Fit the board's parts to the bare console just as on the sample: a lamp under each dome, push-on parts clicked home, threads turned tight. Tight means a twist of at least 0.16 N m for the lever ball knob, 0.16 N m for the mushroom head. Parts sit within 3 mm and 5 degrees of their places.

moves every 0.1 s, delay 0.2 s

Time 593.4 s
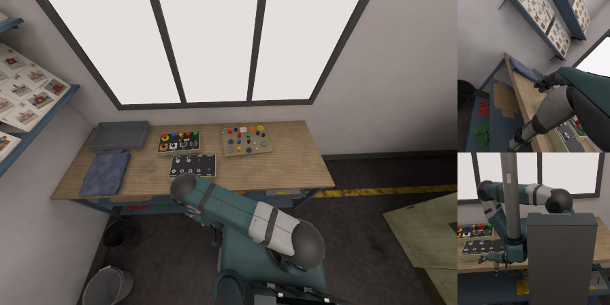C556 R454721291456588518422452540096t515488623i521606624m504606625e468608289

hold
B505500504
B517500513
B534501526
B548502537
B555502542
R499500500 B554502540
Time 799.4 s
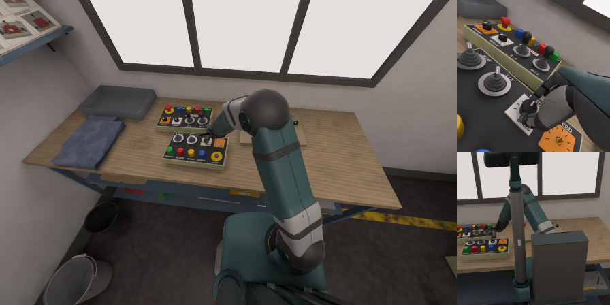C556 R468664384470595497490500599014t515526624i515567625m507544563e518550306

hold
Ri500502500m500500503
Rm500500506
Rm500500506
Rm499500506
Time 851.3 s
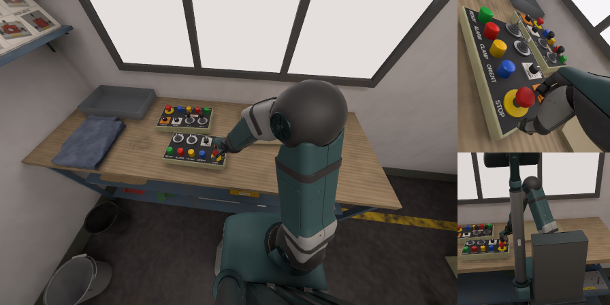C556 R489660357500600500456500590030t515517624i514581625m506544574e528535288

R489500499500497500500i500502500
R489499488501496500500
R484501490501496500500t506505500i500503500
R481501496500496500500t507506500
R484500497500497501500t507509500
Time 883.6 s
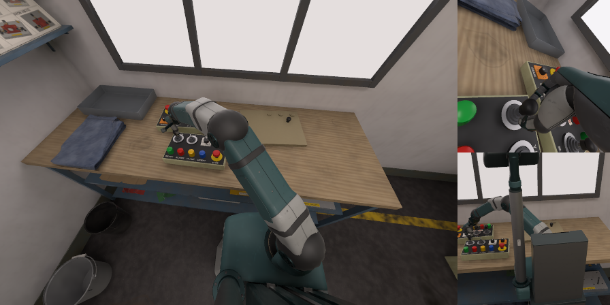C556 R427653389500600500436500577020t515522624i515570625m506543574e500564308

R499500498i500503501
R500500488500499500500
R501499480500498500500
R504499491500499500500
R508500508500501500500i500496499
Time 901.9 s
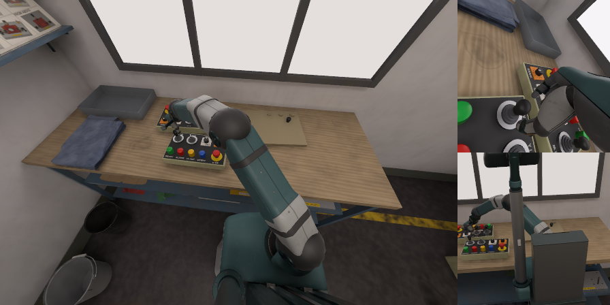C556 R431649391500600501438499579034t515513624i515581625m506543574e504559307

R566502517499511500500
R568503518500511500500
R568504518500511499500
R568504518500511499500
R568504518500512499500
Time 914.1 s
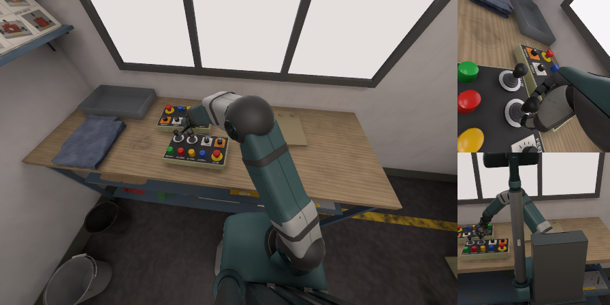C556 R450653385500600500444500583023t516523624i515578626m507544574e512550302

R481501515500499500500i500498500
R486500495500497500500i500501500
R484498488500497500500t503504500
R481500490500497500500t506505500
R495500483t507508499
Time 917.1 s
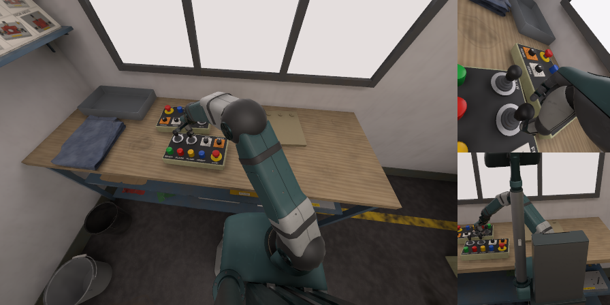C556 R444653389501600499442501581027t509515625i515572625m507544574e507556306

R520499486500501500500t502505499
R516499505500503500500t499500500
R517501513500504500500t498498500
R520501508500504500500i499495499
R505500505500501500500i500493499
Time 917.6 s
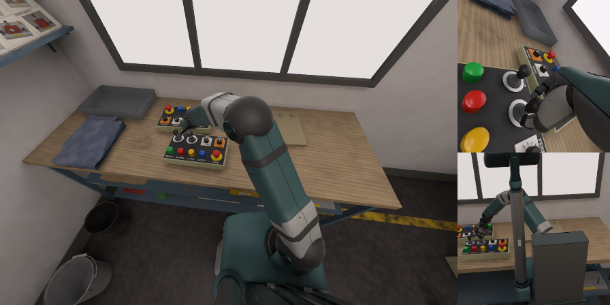C556 R448653384500600500442500582022t517523624i516577626m507544574e511551303

R486500506499498499500i500491499
R484501505
R493500502500499500500i501496500
Ri501501500
hold
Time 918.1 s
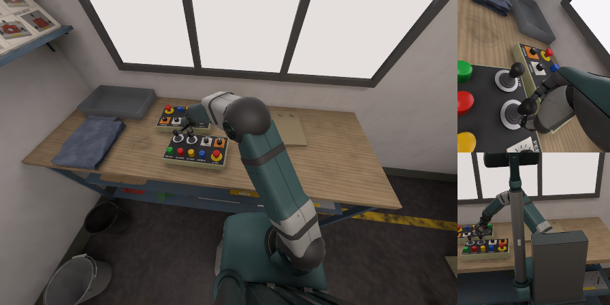C556 R447653387501600499443501582020t515522624i515570625m507544574e509553304

R499500498i500503500
R499500488500499500500
R499499480500498500500
R502499490500499500500
R507500507500502500500i500496500
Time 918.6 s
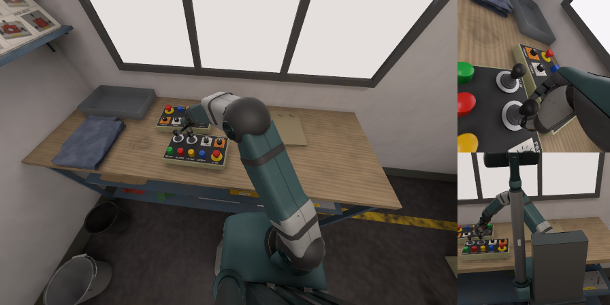C556 R447653384500600500442500581022t515522624i515574625m507544574e509551302

R516501512500504500500
R520500510500504500500i499494500
R506500518i499493500
R487500527i500492499
R481501515500499500500i500498499
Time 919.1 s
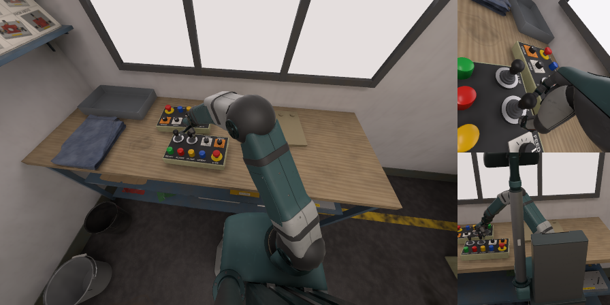C556 R451653386500600500445500583023t515522624i515575626m507544574e511552304

R485501494500497500500i500501500
R484499487500496500500i500503500
R482500491500497500500t507505500
R495500483t509509500i500501500
R513500474t507513500
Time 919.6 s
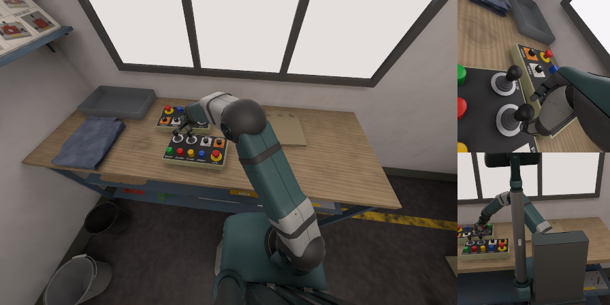C556 R444653389501600499442501581028t509515624i515571625m507544574e507556306

R520499486t502506500
R516500506500503500500t499500500
R516502513500504500500t498497500
R520501510500504500500t498498500i499496500
R507499518i500495500
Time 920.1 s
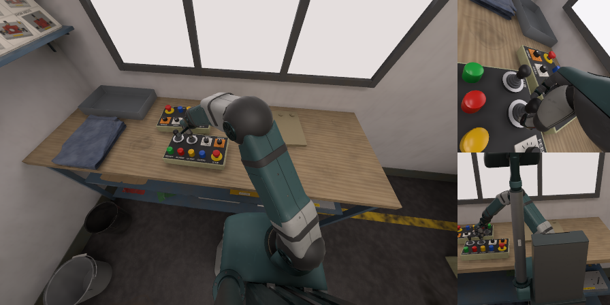C556 R448653384500600500443500582021t517523624i516576626m507544574e511551303

R488500527i500493500
R481501515500499500500i500498500
R485500494500497500500
R484499487500497500500i500501500
R481500490500497500500t507505500
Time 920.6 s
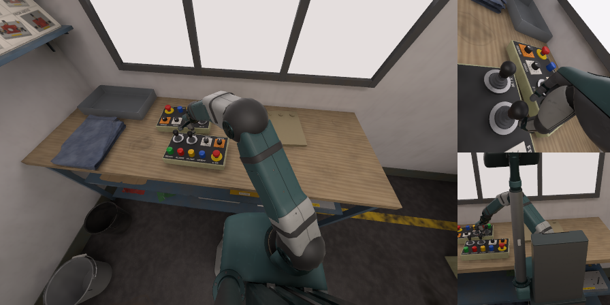C556 R447653391500600500444501583025t510518624i515571626m507544574e508556306

R494500483t508508500
R512500474t507512499
R520498486500501500500t502506499
R517499506500503500500t499500500
R517501514500504500500
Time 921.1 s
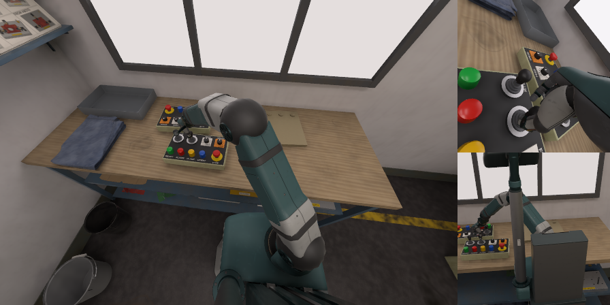C556 R445653382500600500441500581020t517523624i515572626m507544574e509551302

R520500510500504500500t498498500i499496499
R506499517i500495499
R487500527t499499500i500494499
R481502515500499500500
R486501494500497500500i500501500
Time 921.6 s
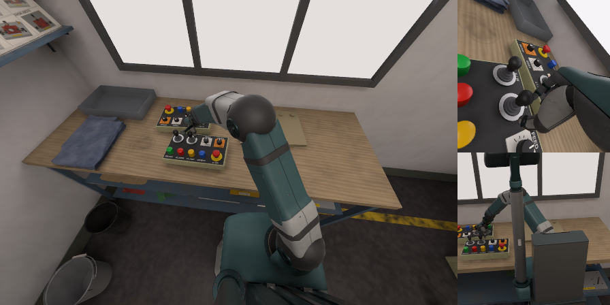C556 R451653388500600500445500583022t515522624i515573625m507544574e510552305

R484499487501496500500i500501500
R481500490500497500500t507505500
R494500483500498501500t509509500
R512500474t508513499
R520499486500501500500t503506499
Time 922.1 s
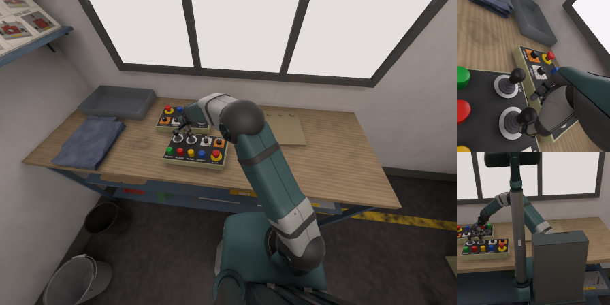C556 R442654388501600499441501581030t511512625i515572625m507544574e506556306

R517499506500503500500t499500500
R517501513499504500500t497498501
R520501510499504500500i499496500
R506500517i499495500
R487500527i500493500
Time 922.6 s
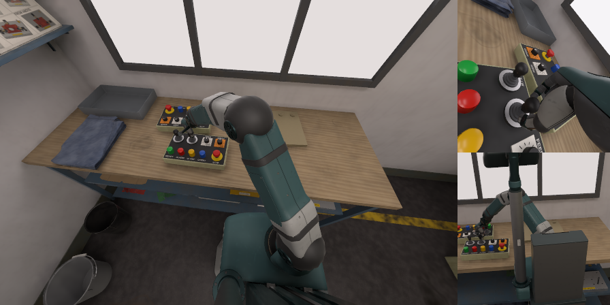C556 R449654385500600500443500582022t517523624i515576626m507544574e511551303

R481501515500499500500t500499500i500498500
R486501495500497500500
R484499487501496500500t504505499i500501500
R481500490501497500500t507505499
R494500482500498501500t509509499
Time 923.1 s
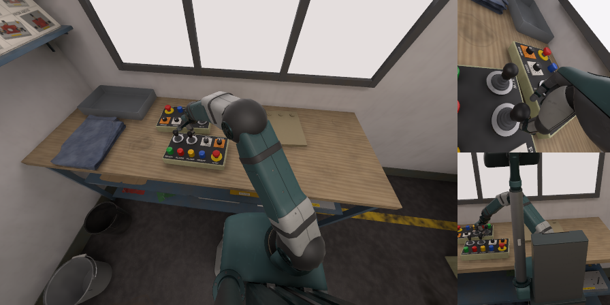C556 R445654390501600499442501582026t509517625i515571626m507544574e507556306

R512500474t509513499
R519499486500501500500t503507500
R517499506500503500500t499500501
R517501513500504500500
R521501511500504500500t498498500i499497499
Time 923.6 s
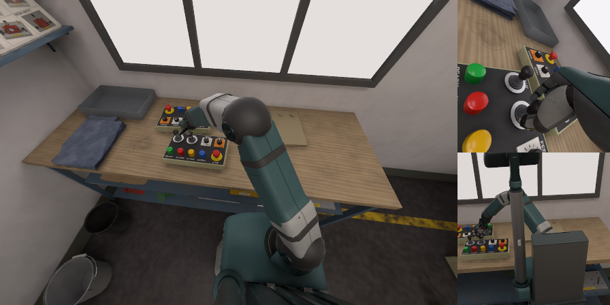C556 R446653382500600500441500581020t518524624i515574626m507544574e509551303

R507499518i500495499
R487500526t499499500i500494499
R481501515499499500500i500498500
R485501495500498500500i500501500
R484499488501497500500i500501500
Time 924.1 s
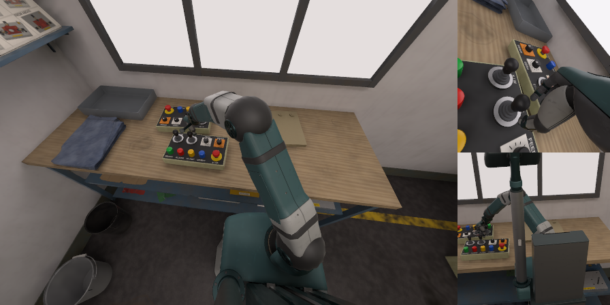C556 R449654391500600500444500583021t515522624i515572625m507544574e509555307

R481500490500497500500t507506500
R494500482500498500500t511509499
R511499473t512514499
R519499485500501500500t505508499
R517499506500503500500t499500500
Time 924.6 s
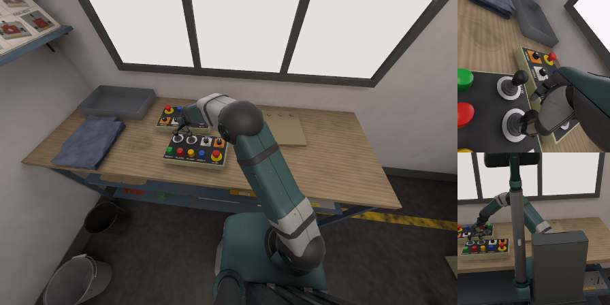C556 R442654386501600499441501580026t513517625i515572625m507544574e507555305

R517501513500504500500t497497501
R520501509500504500500i499497500
R506500505500501500500i499495500
R486500506500499500500i500493500
R483501505i501494500
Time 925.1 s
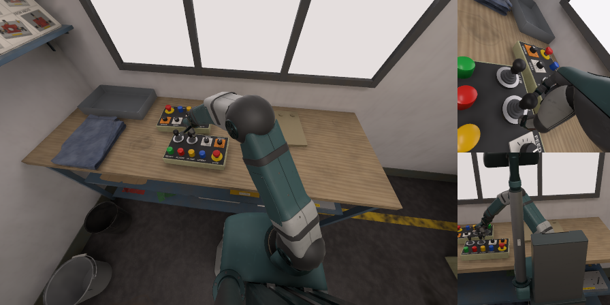C556 R451654386500600500444500583024t515521625i515577626m507544574e510552304

R493500502500499500500i501498500
Ri500501500
hold
R500500498
R500500487500499500500
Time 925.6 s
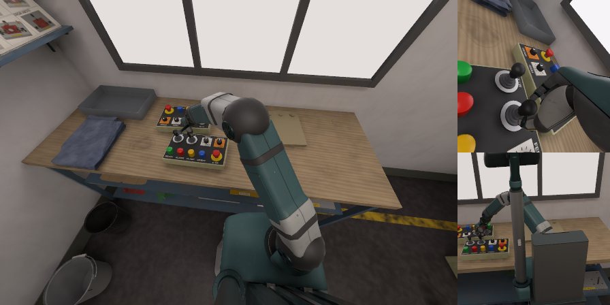C556 R446654387500600500443500582021t515521625i515571626m507544574e509554305

R500499479500498500500
R503499490500499500500
R508500507499502499500
R516501512499503500500i500494499
R520500510500504500500i500493499
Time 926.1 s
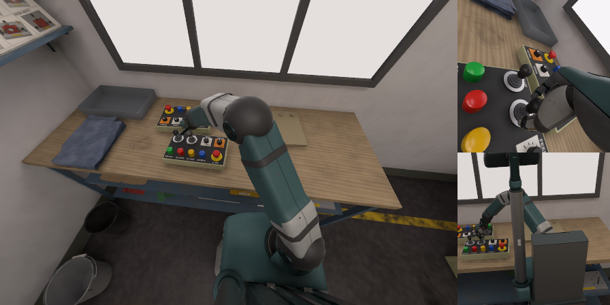C556 R447654383500600500441500581024t515521625i515577626m507544574e510551303

R506500517
R488500526i501492499
R482501515500499500500i500498499
R485500495500497500500i500501500
R484498488501496500500i500503500
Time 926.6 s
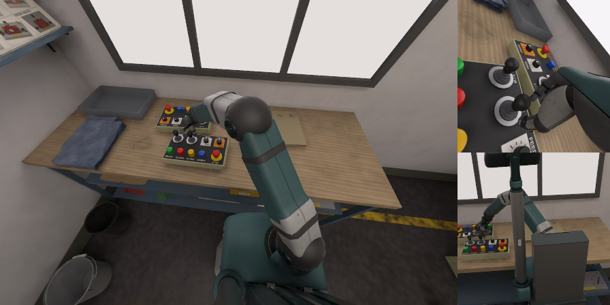C556 R448654392500600499445501583023t514519625i516570625m507544574e509556307

R482500491500497500500t506505500
R495501483t508508499
R512500473t509512499
R519499486501501501500t503507499i499500500
R516499506500503500500t499500500
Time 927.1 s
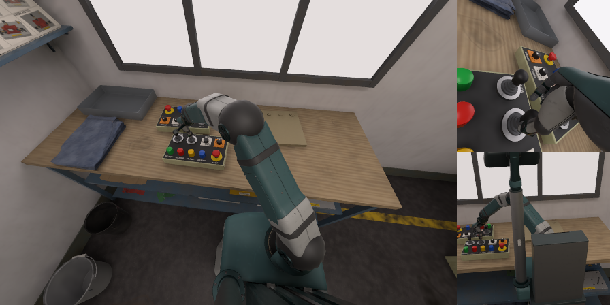C556 R444654384501600499441501580023t515520624i516572625m507544574e509552303

R517501513499504500500i499498500
R521500511499504500500
R508499518i499494500
R488500527i500493499
R481502515500498500500i500498500
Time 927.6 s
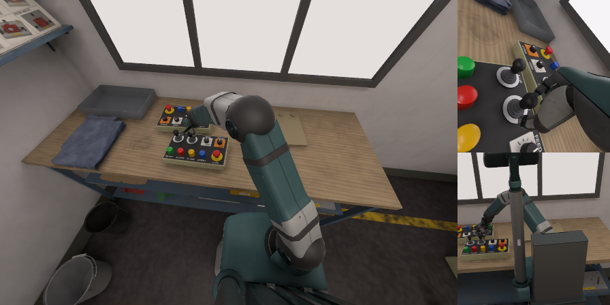C556 R451654385500600500444500583023t516522624i515577626m507544574e511551303

R485501495500497500500
R484499487501497501500i500501500
R481500490501497501500t507504500
R494500482500498500500t509508500
R512499474t510512500
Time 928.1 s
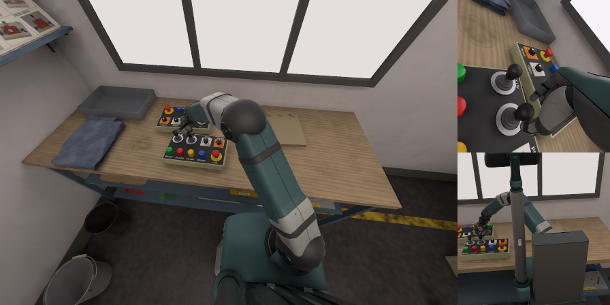C556 R443654389500600500442500581029t508514624i515572625m507544574e506556306

R519499486500501500500t503507500
R517499506500503500500t499500500
R517501513500504500500
R521501509500504500500t498498500
R507500505500501500500i500494500
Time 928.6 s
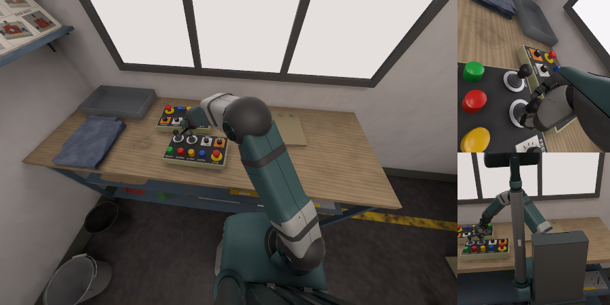C556 R448654384500600500442500582022t517523624i516576626m507544574e511551303

R486500505500499500500i500493500
R482501504i500494500
R492500502500499500500
Ri500501500
R501499500
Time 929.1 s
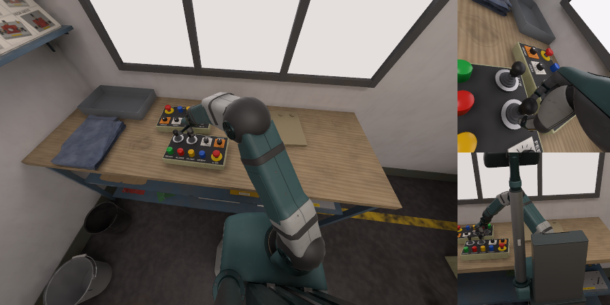C556 R447654387500600500443500582021t516522624i515571626m507544574e509553304

Rt499505500i500494500
Ri500494500
Rt500505500i500493500
Rt500501500i500497500
Rt500506499i501493498m500500499
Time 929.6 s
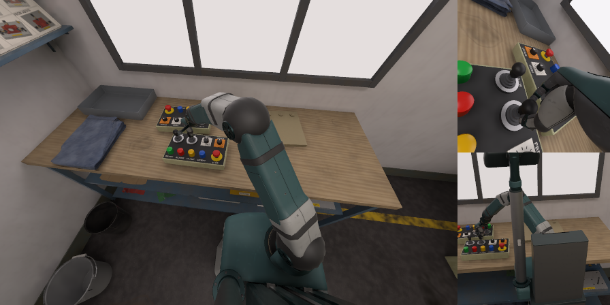C556 R447654387500600500443500582016t515524625i515567626m507544574e509554305

Rt501511497i502488496m500500497
Rt501514496i502486495
Rm500500497
Ri502486496m500500497
Rt501514497m500500497
Rm500500497
hold
Rm500500497
hold
